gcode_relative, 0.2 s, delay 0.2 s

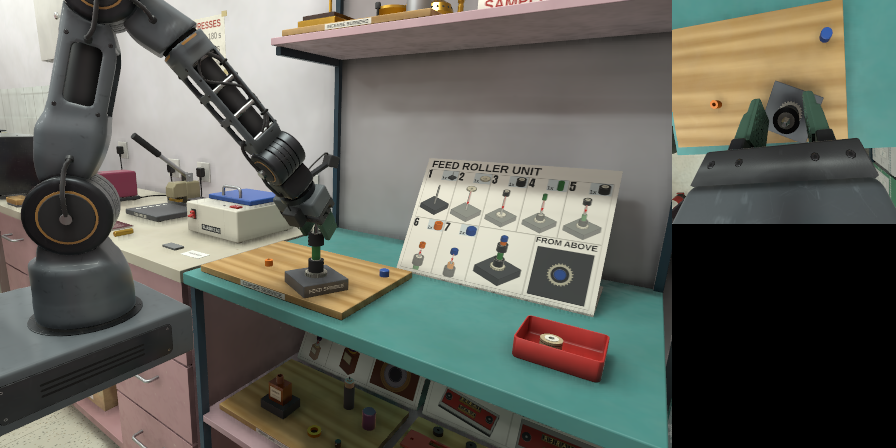R 446 -151 1002, 63 5 -78, 9 -100 1, 44. Base. Camera -189 -694 1208, 77 60 -23, 62 -78 2

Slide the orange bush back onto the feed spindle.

G91 G1 X3.0 Y22.7 Z16.8 A-0.2 B0.4 C4.5 S44.3
